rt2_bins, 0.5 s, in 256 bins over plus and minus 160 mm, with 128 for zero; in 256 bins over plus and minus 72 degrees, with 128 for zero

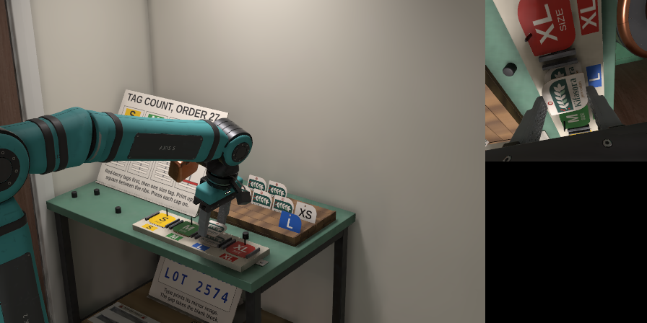R 544 96 52, -3 26 -97, -98 -18 -2, 55. Camera -355 -1072 786, 60 71 -37, 76 -65 -2

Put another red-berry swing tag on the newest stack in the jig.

0 128 128 121 128 127 129 135
